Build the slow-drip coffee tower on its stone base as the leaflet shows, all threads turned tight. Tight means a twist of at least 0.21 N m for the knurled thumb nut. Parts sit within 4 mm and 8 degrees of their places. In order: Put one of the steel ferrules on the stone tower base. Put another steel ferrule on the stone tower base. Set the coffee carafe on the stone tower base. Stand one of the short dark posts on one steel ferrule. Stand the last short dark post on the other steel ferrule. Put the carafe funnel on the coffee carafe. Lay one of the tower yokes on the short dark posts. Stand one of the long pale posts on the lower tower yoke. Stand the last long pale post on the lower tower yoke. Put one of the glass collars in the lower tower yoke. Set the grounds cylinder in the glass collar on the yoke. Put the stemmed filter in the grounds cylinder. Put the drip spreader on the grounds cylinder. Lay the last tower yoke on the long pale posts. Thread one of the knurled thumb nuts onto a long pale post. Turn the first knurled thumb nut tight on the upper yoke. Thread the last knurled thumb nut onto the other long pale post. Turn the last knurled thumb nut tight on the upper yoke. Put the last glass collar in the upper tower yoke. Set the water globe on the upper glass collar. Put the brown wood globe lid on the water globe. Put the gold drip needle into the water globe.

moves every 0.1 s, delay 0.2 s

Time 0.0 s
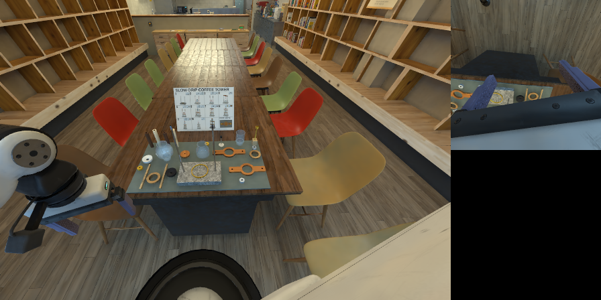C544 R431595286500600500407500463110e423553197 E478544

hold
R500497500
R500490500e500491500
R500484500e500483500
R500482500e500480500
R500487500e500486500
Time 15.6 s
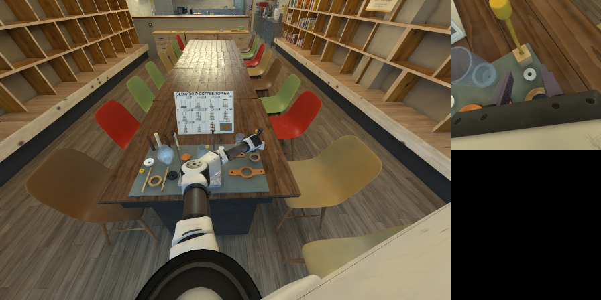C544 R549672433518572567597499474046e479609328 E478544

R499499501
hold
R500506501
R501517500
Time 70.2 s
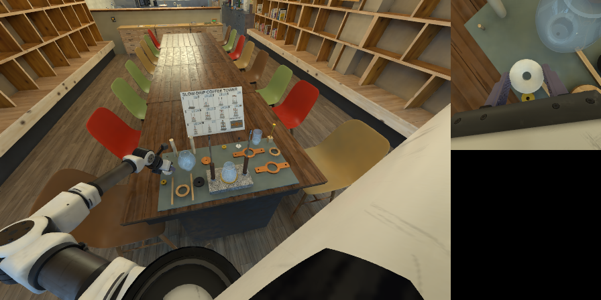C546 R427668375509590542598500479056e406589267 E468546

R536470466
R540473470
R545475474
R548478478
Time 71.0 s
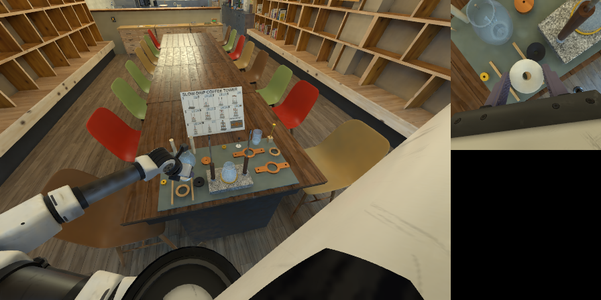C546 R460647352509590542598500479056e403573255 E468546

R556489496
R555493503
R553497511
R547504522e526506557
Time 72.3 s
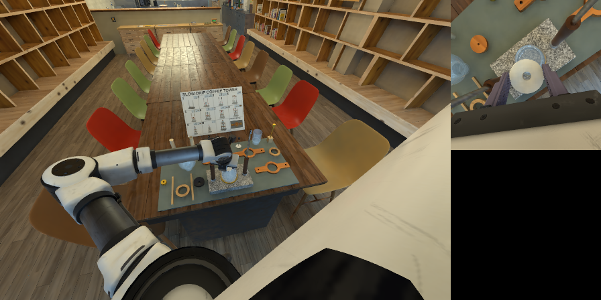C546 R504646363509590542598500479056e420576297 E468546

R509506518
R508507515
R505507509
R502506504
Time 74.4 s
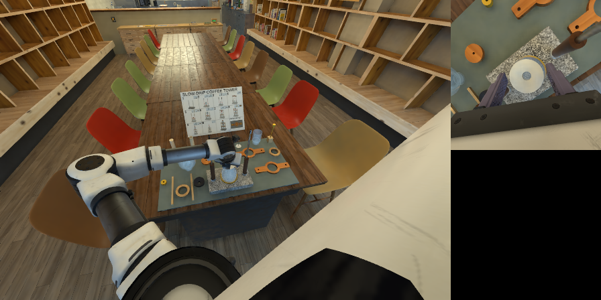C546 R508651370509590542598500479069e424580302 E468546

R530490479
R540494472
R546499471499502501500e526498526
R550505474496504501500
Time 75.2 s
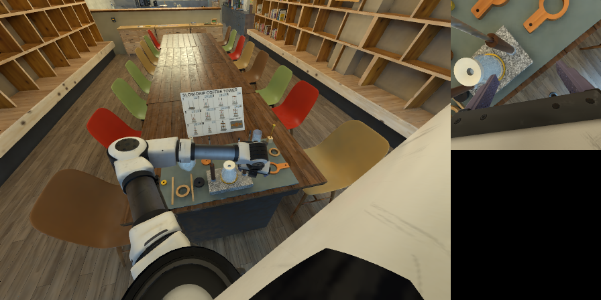C546 R534648355510592537596500474102e440579317 E468546

R543526521490512504500
R539526527490512504500
R533526533491512505500
R528526537491512505500
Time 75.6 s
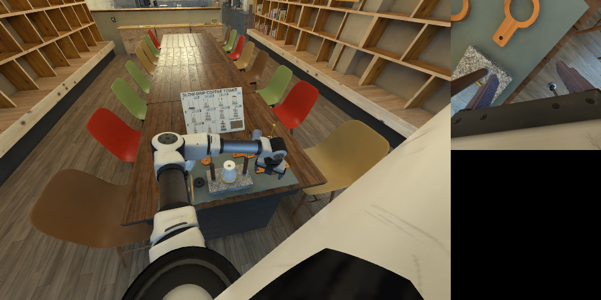C546 R556658361509598520590500457102e460584327 E468546

R523525541492512505500
R519524545493511505500
R514520542495508504500
R509515534496506503500
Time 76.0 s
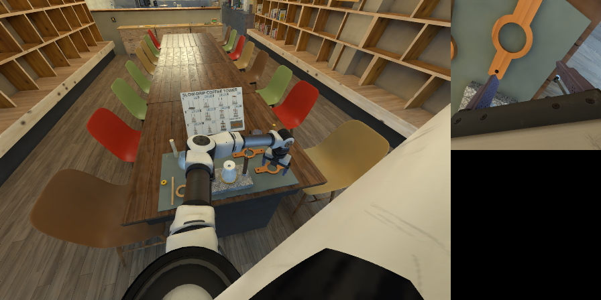C546 R567669375504600505581500442102e482591332 E468546

R504509522
R501504511500502501500
hold
hold
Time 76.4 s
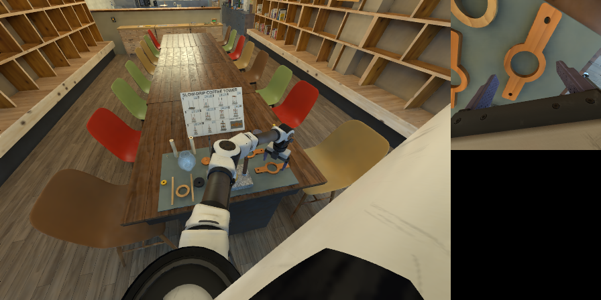C546 R571675387501600499577499436102e501595331 E468546

hold
hold
R500511499
R500521499
R501525499
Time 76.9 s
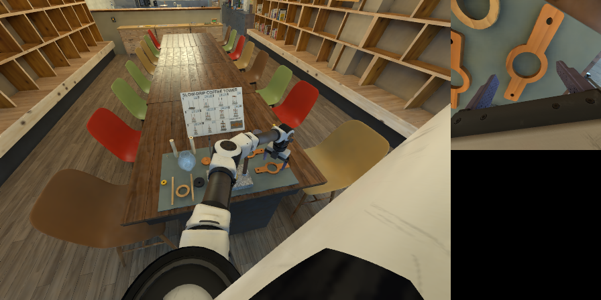C546 R571675387500600500576500436102e502595331 E468546

R500520500
R501512499
R500504500
hold
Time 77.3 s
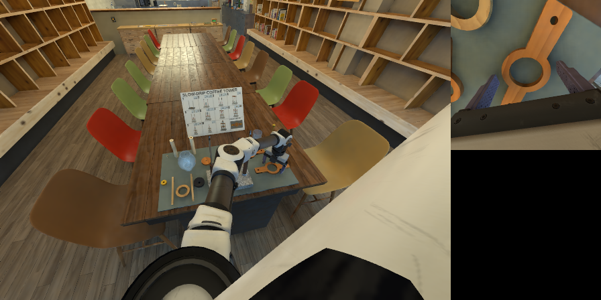C546 R571683387500600500577500436102e505600330 E468546

R499500500500499500460
R500500500500500500460
R500500500500500500460
R500500500500500500460
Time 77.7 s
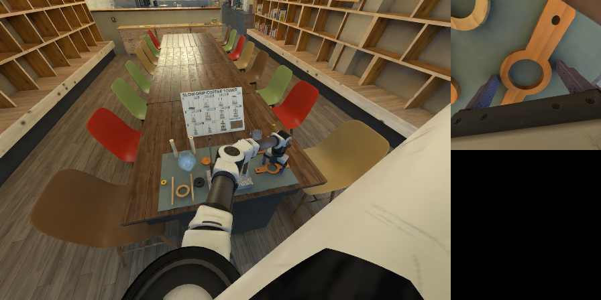C546 R571684387500600500577500436102e505600330 E468546

R500500500500500500460
R500500500500500500490
R500498500500500500490
R500490500500500500490
R502478500
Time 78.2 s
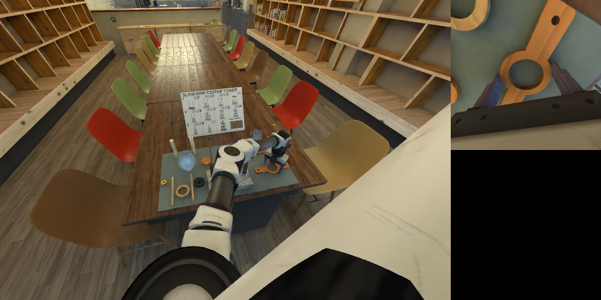C546 R571684387500600500577500436082e505600330 E468546

R507465501
R512456501
R513454502
R509455503
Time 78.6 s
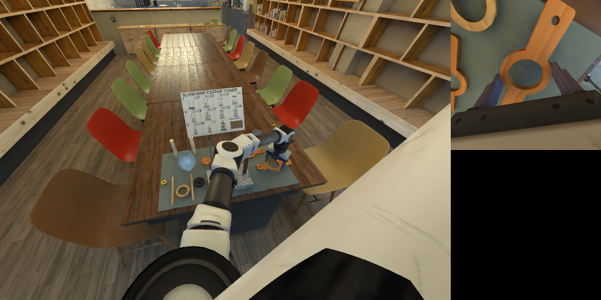C546 R573674387501600500577500436082e504596331 E468546

R498455505
R485454508
R474455511
R469457511
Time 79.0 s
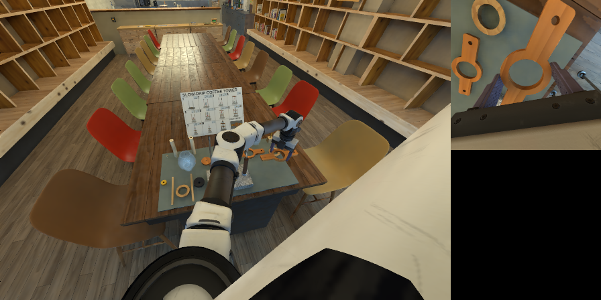C546 R574655389500600500577500436082e504587332 E468546

R466460512
R465462512
R462463512
R461464510
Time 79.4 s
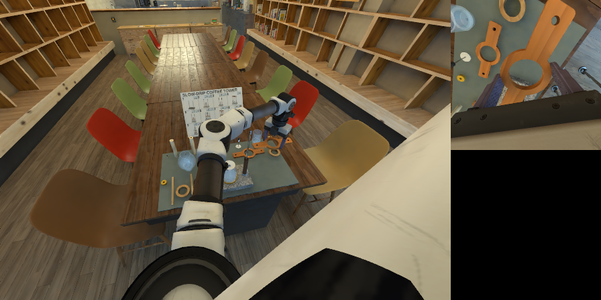C546 R562638393501600500576500436082e494577333 E468546

R460465508
R459465505
R458466500
R457467495
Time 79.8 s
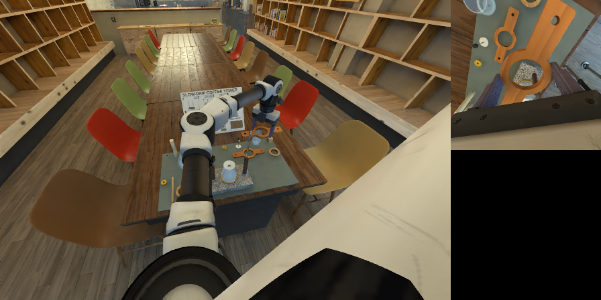C546 R546623397501600500576500436082e483570332 E468546

R457469490e462488488
R457471485
R458473480
R459474475
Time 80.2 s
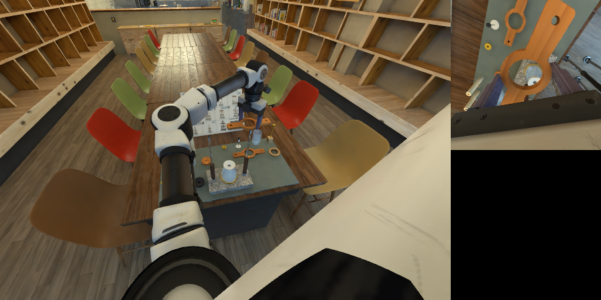C546 R530611396501600501576500435082e469563329 E468546

R461477470
R464481469
R472486473499499500500
R480490479
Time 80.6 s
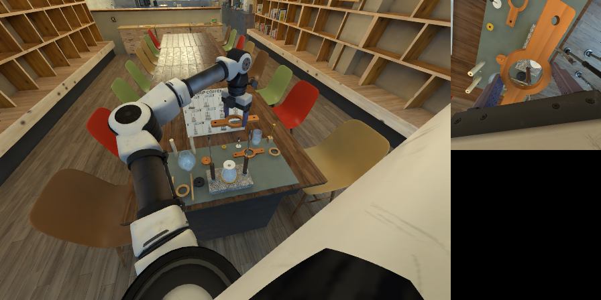C546 R511599384501600501576500435082e451557321 E468546

R490495488
hold
hold
hold
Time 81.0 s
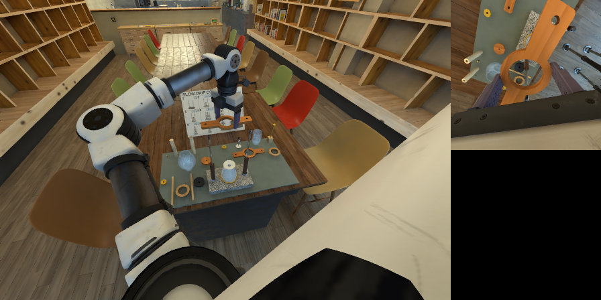C546 R504595377501600500577500436082e441555314 E468546

R503501494
R505502487
R506503484
R506503484
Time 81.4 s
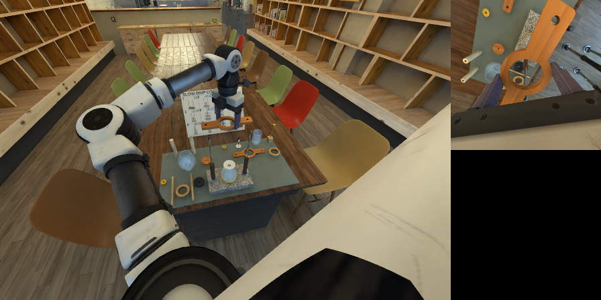C546 R505596376500600500577500436082e441555313 E468546

R506504485
R505505487
R503506492
R501506497
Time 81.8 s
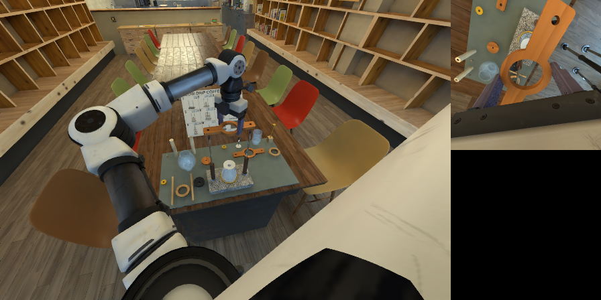C546 R507597369500600500577500436082e439555312 E468546

R500506500
R500505500
R500505500
R500505500
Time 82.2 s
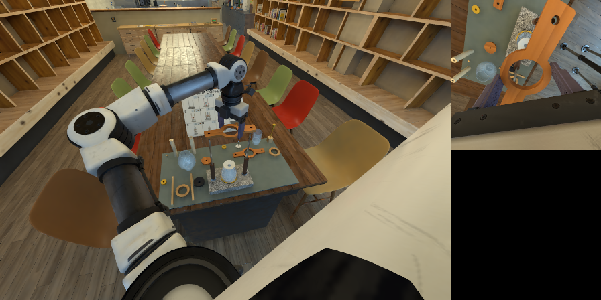C546 R508600368500600500577500436082e438555311 E468546

R500504500
hold
hold
hold
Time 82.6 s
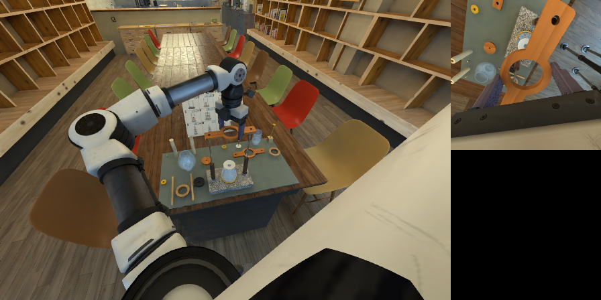C546 R508601368500600500577500436082e438556311 E468546

R500511500
R500523500
R500532500
R500534500
R500535501
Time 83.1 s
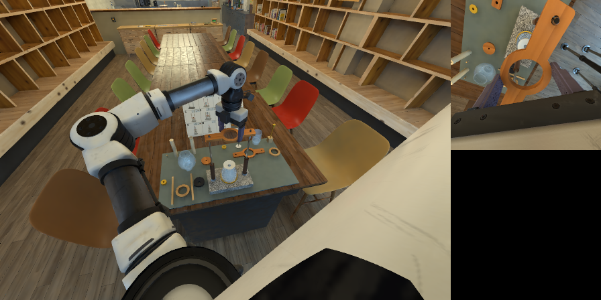C546 R508606368500600500577500436082e437558312 E468546

R500535500
R500535500
R500535500
R500535500
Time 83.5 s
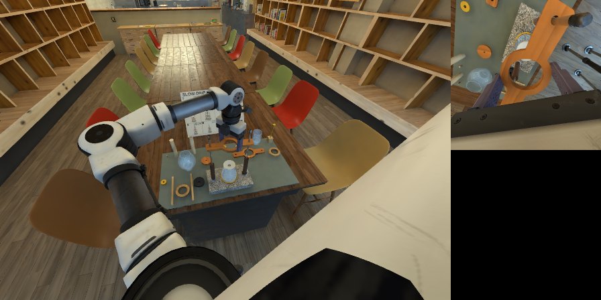C546 R508620368500600500577500436082e436565312 E468546

R500535500
R500533500e499520501
R501529500
R500521500
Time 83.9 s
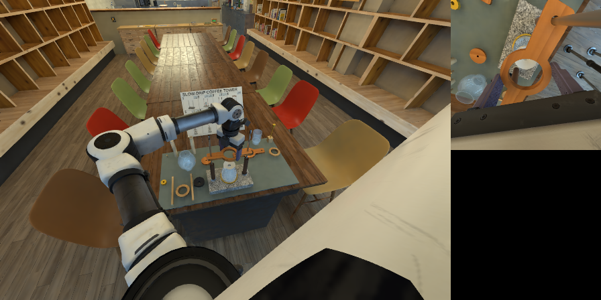C546 R508635369500600500577500436082e436572313 E468546

R500513500
hold
hold
hold
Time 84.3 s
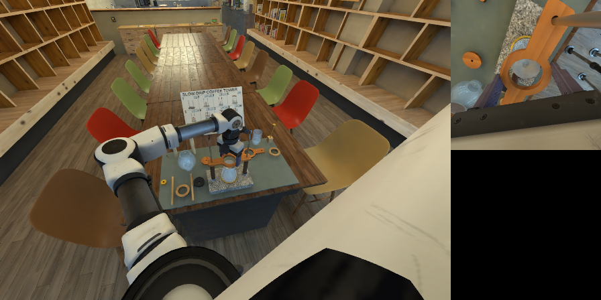C546 R508644369500600500577500436082e436577313 E468546

R500501500500500500513
hold
hold
hold
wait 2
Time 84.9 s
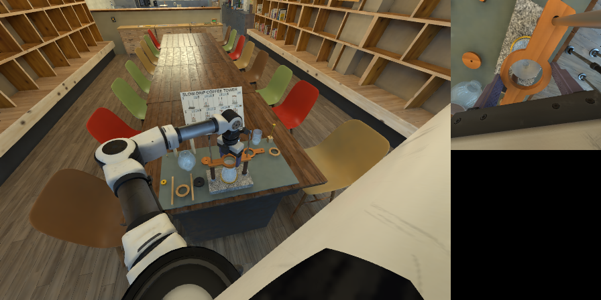C546 R508644369500600500577500436086e436578313 E468546

R500498500
R499490500
R498482502500499500460
R492481510501497499460
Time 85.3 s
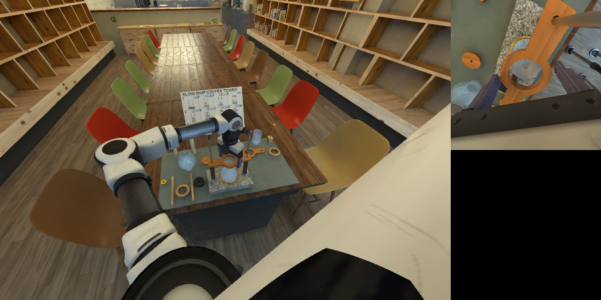C546 R508644369500600500577500436095e436578313 E468546

R485485519501494499460
R476489530502490498500
R472492538503486498460
R468495541504484498461
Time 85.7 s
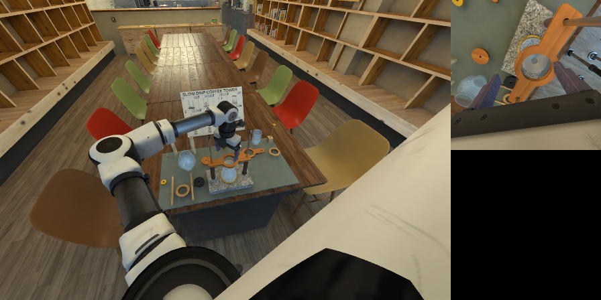C546 R504637374501600501581500441086e435575313 E468546

R467496540505483498500
R465498539505483498500
R463500538505483498500
R461503536505483499500
